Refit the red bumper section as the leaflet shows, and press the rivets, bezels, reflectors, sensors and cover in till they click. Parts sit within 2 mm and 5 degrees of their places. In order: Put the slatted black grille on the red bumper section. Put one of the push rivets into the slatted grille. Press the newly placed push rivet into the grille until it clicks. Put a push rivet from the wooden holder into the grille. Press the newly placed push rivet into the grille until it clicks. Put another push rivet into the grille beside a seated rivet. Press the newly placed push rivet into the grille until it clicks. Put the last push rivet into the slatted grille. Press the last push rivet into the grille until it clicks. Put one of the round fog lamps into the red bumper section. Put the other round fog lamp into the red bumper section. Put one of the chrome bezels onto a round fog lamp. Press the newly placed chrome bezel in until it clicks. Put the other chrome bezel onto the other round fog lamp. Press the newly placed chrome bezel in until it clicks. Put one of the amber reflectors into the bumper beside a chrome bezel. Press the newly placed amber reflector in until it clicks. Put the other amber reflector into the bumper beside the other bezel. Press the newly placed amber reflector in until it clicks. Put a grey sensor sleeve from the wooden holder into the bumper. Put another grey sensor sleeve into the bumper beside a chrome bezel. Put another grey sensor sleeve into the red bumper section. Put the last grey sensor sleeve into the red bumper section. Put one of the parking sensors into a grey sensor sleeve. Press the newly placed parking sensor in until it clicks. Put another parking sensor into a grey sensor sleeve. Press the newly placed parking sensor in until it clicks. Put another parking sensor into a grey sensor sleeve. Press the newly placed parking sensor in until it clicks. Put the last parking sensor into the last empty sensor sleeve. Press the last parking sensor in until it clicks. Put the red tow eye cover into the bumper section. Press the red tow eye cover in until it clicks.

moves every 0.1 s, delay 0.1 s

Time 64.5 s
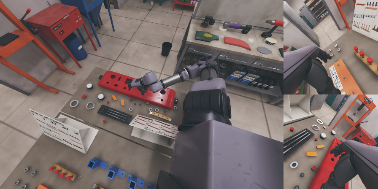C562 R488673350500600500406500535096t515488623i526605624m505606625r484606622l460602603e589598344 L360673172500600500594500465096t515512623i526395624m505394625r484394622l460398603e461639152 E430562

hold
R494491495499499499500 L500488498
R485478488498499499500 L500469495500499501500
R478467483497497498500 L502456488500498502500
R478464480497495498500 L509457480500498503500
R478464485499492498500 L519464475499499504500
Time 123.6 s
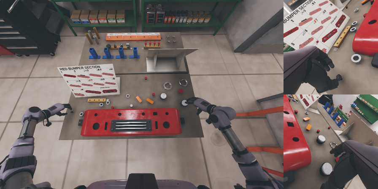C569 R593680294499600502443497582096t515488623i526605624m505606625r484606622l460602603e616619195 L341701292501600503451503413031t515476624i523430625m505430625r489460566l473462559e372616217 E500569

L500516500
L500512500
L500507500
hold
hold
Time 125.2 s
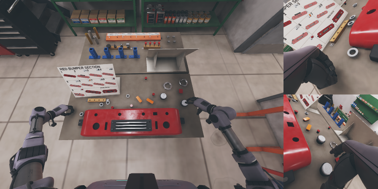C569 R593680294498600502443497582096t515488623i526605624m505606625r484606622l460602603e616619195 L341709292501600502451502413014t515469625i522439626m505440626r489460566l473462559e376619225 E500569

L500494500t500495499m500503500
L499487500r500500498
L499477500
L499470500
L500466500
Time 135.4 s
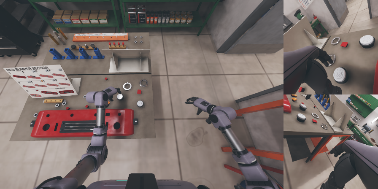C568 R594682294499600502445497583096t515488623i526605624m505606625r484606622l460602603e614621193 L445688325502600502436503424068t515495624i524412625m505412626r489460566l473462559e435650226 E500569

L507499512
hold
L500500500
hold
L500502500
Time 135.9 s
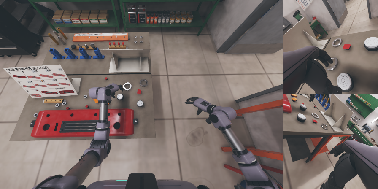C568 R594682294498600502445497583096t515488623i526605624m505606625r484606622l460602603e615621194 L447688330502600502435503424068t515495624i524412625m505412626r489460566l473462559e439648233 E500569

L500511500
L500522500500500501500
L501530499
L501534500
L500530500
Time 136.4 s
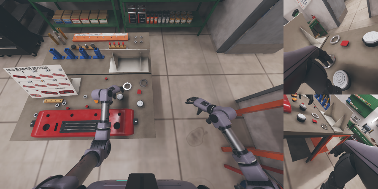C568 R594682294499600502445497583096t515488623i526605624m505606625r484606622l460602603e615621194 L448697330502600502435502424068t515495624i524412625m505412626r489460566l473462559e439648233 E500569

L500522500
L500516500
L500512500
hold
L500502500
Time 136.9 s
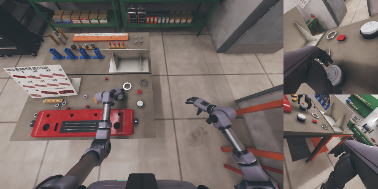C568 R594682294499600502445497583096t515488623i526605624m505606625r484606622l460602603e615621194 L448707330502600502435502424068t515495624i524412625m505412626r489460566l473462559e439648234 E500569

hold
Lt500494500i500503500m500504500
Lt500491500i499507500m500507500
Lt500489500i499510500m500510500
Lt500490500i499510500m500510500
Lt500499500i500499500m500500499
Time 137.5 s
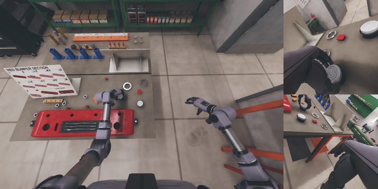C568 R594682294498600502445497583096t515488623i526605624m505606625r484606622l460602603e615621194 L448707330501600502435503424051t515486624i523420625m505420626r489460566l473462559e439648234 E500569

Lt501495500i500499500m500501499r500500498l500500499
Lt501493500i500501500r500500497l500500497
Lt501490499i500506499m500506499r500500497
Lt501489499i499507500m500507499r500500497l500500498
Lt501488498i499507499m500509498r500500497l500500498
Lt501487498r500500497l500500498
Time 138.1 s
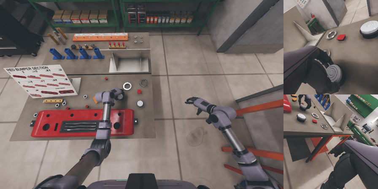C568 R594682294498600502445497583096t515488623i526605624m505606625r484606622l460602603e615621194 L448707330501600502435502424049t515484624i523421626m505420625r489460562l473462556e439648234 E500569

L500497500r500499497l500500498
L500490500r500499497l500499498
L500481500
L500473500r500499498l500499498
L500467500
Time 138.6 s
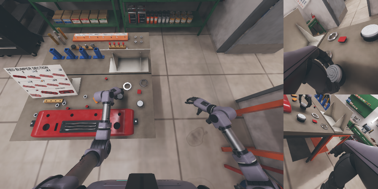C568 R594682294498600502445497583096t515488623i526605624m505606625r484606622l460602603e615621194 L448702330501600502435502424049t515484624i523421625m505420625r488459557l473461553e439648233 E500569

L500464500
L500466500r500499499l500499499
L500473500
L500483500500500500500
L500492501
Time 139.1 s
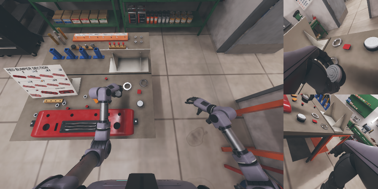C568 R594682294498600502445497583096t515488623i526605624m505606625r484606622l460602603e615621194 L448686330501600502435503424049t515484624i523421625m505420625r488457556l472460551e439648233 E500569

hold
hold
hold
B500503500
B498509500
B496518500
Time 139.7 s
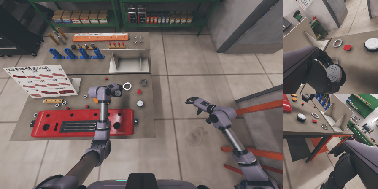C569 R597686297499600502443497582096t515488623i526605624m505606625r484606622l460602603e620625197 L450689329501600502437503423049t515484624i523421625m505420625r488457556l472460551e444652232 E500569

B494529500
B492539500
B490548499
B488554499
B487560499
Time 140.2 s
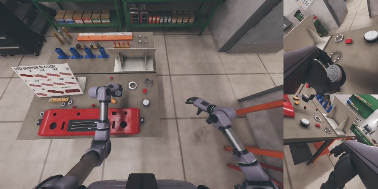C568 R596681291498600502443497582096t515488623i526605624m505606625r484606622l460602603e619620191 L449684325501600502436503423049t515484624i523421625m505420625r488457556l472460551e443647228 E500569

B486565500
B485568500
B485571500
B485571499
B485570499
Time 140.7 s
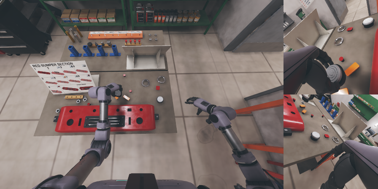C569 R594683287498600502443497582096t515488623i526605624m505606625r484606622l460602603e618622188 L447687319501600502437503422049t515484624i523421625m505420625r488457556l472460551e442649223 E500569

B486566499
B487562500
B488558500
B489550500
B491542499
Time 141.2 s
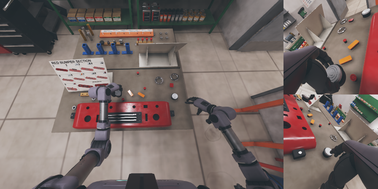C568 R593682293498600502444497583096t515488623i526605624m505606625r484606622l460602603e615621193 L446685327501600502436503423049t515484624i523421625m505420625r488457556l472460551e439648231 E500569

B492534499
B494525500
B497514500
hold
hold
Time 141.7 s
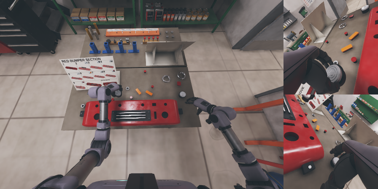C568 R596682295498600502443497582096t515488623i526605624m505606625r484606622l460602603e619620196 L448685328501600502437503423049t515484624i523421625m505420625r488457556l472460551e443648231 E500569

hold
hold
hold
hold
L491500491
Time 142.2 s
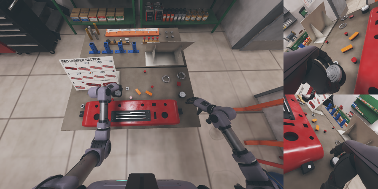C568 R596682296498600502443497582096t515488623i526605624m505606625r484606622l460602603e620620196 L449685328501600502437503423049t515484624i523421625m505420625r488457556l472460551e443648231 E500569

L481500480
L471500469
L467500466
L464500463
L463500462
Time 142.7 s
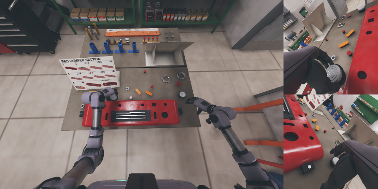C568 R596682296498600502443497582096t515488623i526605624m505606625r484606622l460602603e620620196 L439685317501600503437503423049t515484624i523421625m505420625r488457556l472460551e432649220 E500569

L463500462
L464500463500499499500
L464500463
L464500463t500487498m500505500
L465500464499500500500
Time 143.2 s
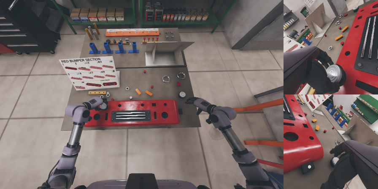C568 R596682296498600502443497582096t515488623i526605624m505606625r484606622l460602603e620620196 L420685298501600503438503422048t515484624i523421625m505422625r488457556l472460551e402640199 E500569

L468500467
L473500472
L480500479
L490500489
hold
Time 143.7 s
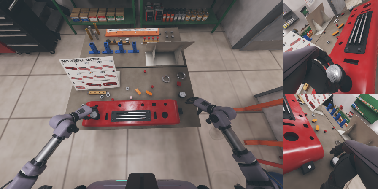C568 R596682296498600502443497582096t515488623i526605624m505606625r484606622l460602603e620620196 L405685282501600502438502422048t514484624i523421625m505421626r488457556l472460551e375613188 E500569

hold
hold
L500509500502500502500
L501518500504500504500
L503521499503500503500
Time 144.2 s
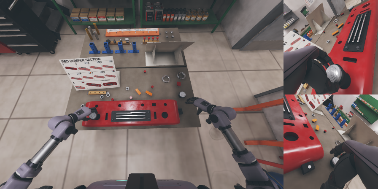C568 R596682296498600502443497582096t515488623i526605624m505606625r484606622l460602603e620620196 L404686282500600503438503422048t514484624i523421625m505421626r488457556l472460551e375612187 E500569

L501518500t502487498m500506499
L499513501
L499512500
L500511500
L500511500
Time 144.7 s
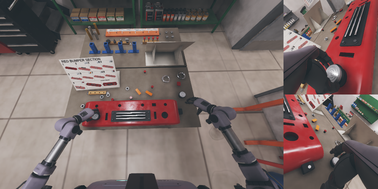C568 R596682296498600502443497582096t515488623i526605624m505606625r484606622l460602603e620620196 L405695282498600506437503422048t514484624i523421625m505421626r488457556l472460551e384623184 E500569

L501511500
L500511500t501490499i500505500m500505499
L500507500t500497500i500502500m500502500
L500502500t500501500i500499500m500499500
hold
